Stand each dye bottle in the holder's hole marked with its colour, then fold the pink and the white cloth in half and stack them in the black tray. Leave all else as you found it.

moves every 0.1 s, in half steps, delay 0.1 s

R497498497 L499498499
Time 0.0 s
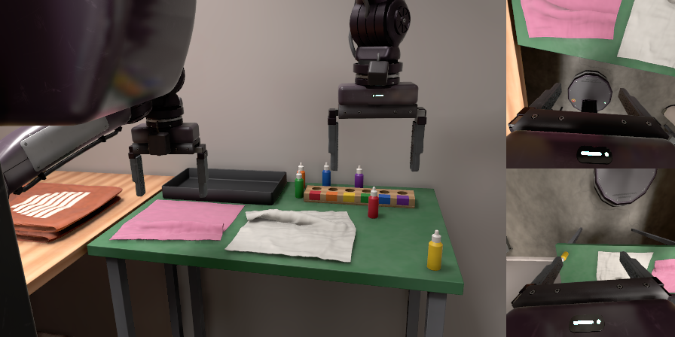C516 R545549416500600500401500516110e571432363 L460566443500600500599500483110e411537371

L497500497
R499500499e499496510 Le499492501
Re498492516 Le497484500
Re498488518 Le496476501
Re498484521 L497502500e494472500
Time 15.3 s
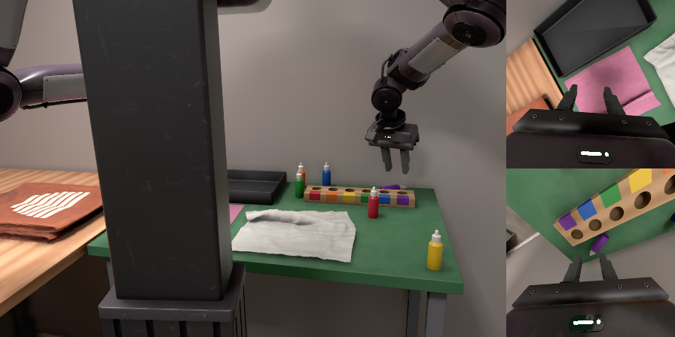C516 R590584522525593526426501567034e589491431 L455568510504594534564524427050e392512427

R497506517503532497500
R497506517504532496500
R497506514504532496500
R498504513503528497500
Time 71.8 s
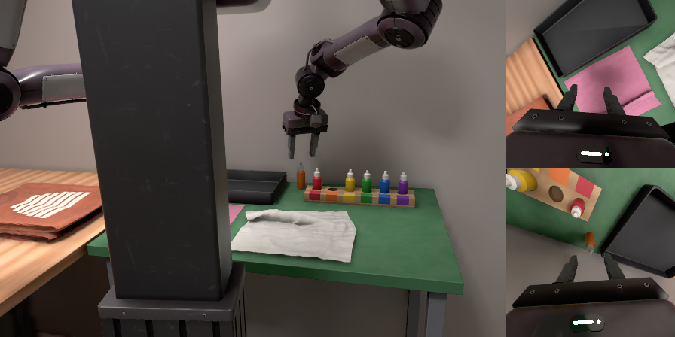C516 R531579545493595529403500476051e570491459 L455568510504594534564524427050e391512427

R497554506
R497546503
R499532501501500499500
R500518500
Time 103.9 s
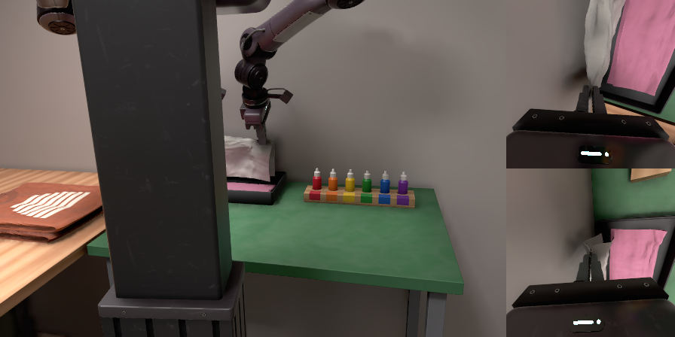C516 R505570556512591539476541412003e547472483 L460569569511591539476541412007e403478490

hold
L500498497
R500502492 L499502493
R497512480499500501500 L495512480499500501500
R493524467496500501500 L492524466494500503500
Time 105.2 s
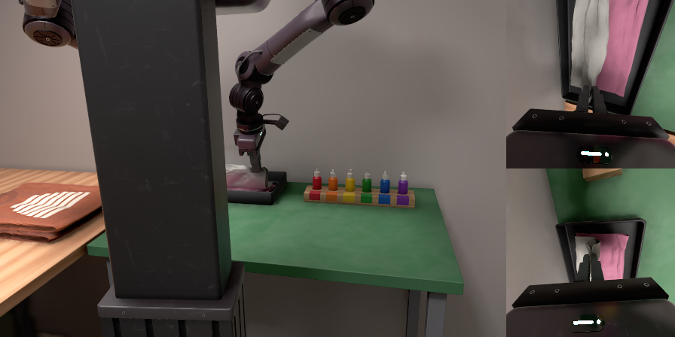C516 R500586538509595531475532409003e546480479 L455586551508595531474532409007e398484485

R493536462494500503500 L490536462493500501500
R493534465496500501500 L490534465
R493528470496500501500 L493526470496500501500
R495520477497500500511 L495520477497500503508
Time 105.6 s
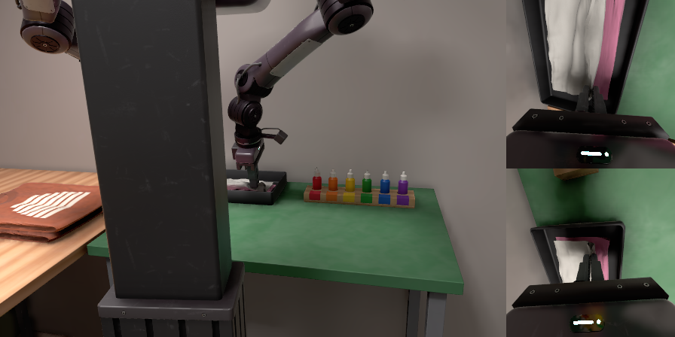C516 R498594531507596527474528407003e545484477 L453594543507596526474527407007e398487483

L499508490499502501500
hold
R503498497 L501498499500500500500
L500498497
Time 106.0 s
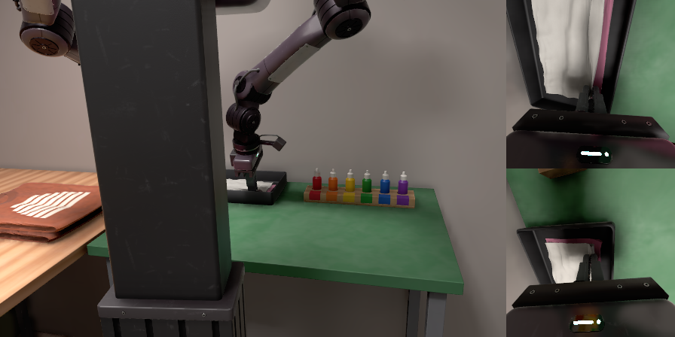C516 R497597528507596526474526407008e544486476 L452597541507597525473526407007e398488482

L501498496500500500497
L500496497500500500493
L500498497500500500493
L501498499500500500493
hold
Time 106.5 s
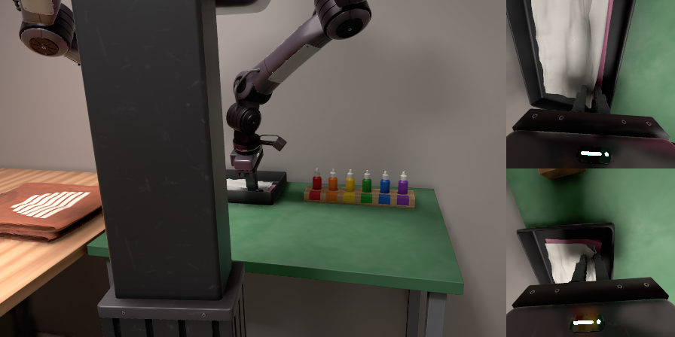C516 R497597528507596525474526407014e544486476 L452597541507597525474526407015e398488482

L501498499500500500509
hold
hold
hold
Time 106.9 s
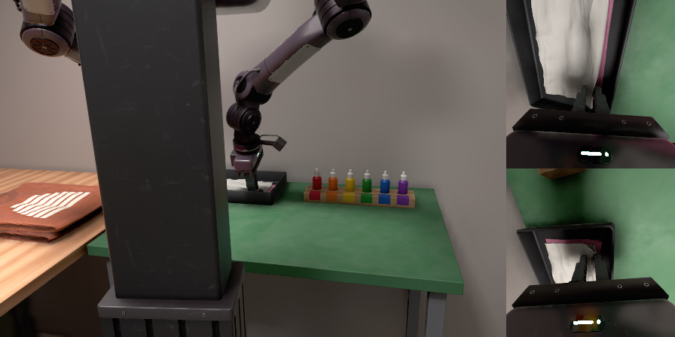C516 R497597528507596525474526407014e544486476 L452597541507597524473525407014e398488482

R499494493493500501500 L499494490496500501500
R497490486489500503500 L497490483490500504500
R496482482487500504500 L495482480487500504500
R496474479487500504500 L496472479487500504500
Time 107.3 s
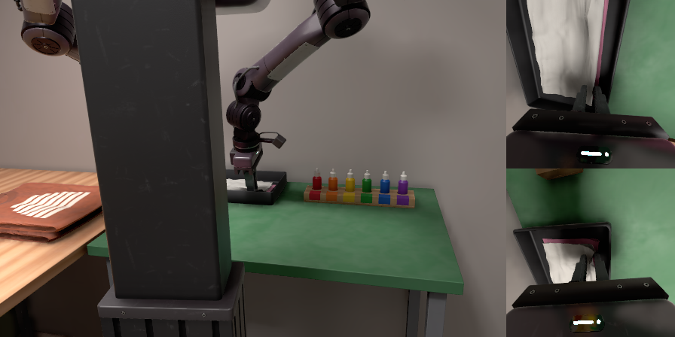C516 R496596526506598520474521406014e544485476 L451596539505598520473520406014e398488482

R496460476491500503500 L495460474490500501500
R495452472494500503540e520480509 L495454472493500501540
R495456472497500500540e517480509 L495456472497500500540
R495462472499500499540 L495462472500500500540
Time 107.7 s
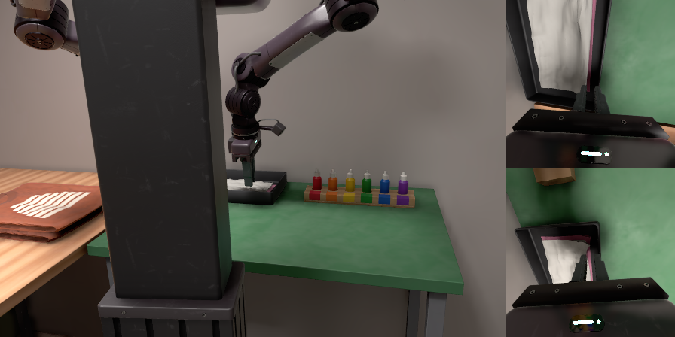C516 R495587521503599514474514405014e548482477 L450587534504599513473514405014e395485483

R493456465500500500540 L490456465500500500540
R490444459500500500540 L489444457500500500535
R489442455 L489440455e462474493
R489446455 L489444455
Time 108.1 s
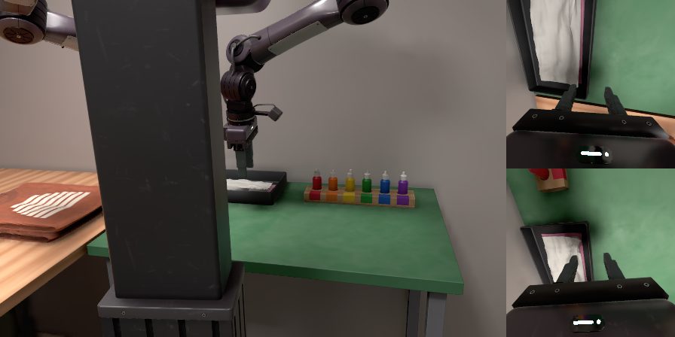C516 R493577514504599514474515405054e553479478 L448577526504599514473514405054e386482480

R493458465 L492458463
R496470476 L496472476
R497484489 L500486489
hold
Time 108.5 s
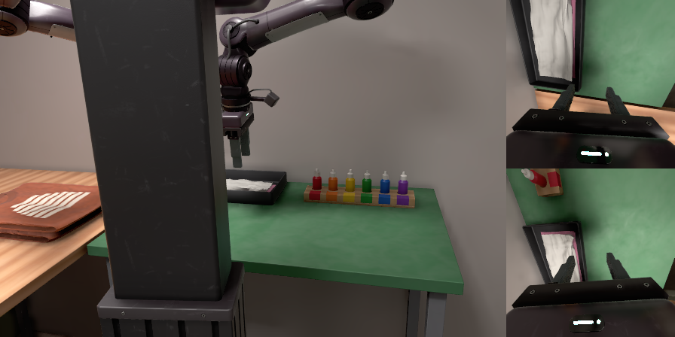C516 R491569507504599514474515405061e556478478 L446569519504599514473514405060e379477478

L501498499
hold
hold
hold
hold
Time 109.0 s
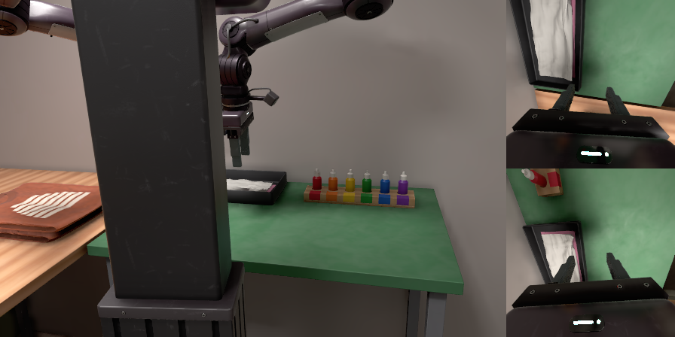C516 R491568507504599514474514405061e556477478 L446568519504599514473514405060e379477478

hold
hold
hold
hold
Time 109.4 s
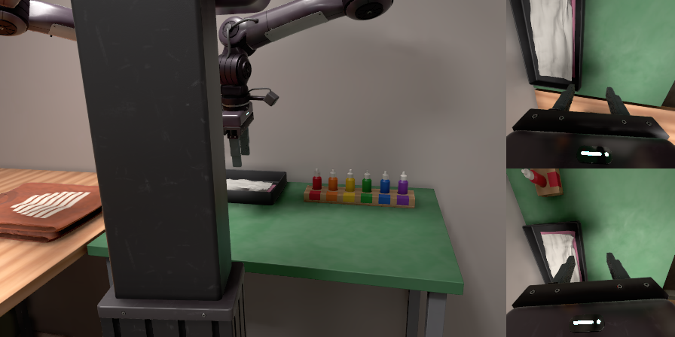C516 R491568507504599514474514405061e556477478 L446568519504599513473514405060e379477478

hold
hold
hold
hold
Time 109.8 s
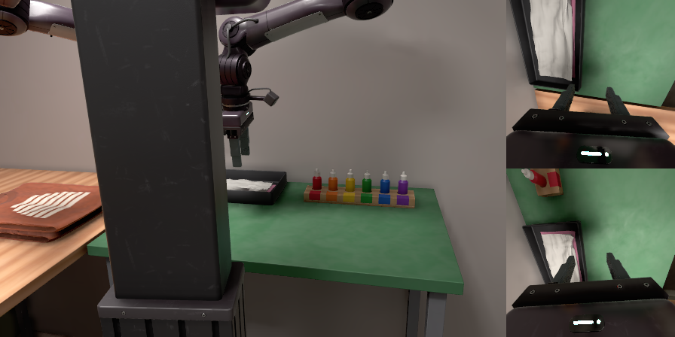C516 R491568507504599514474514405061e556477478 L446568519504599513473514405060e379477478

done
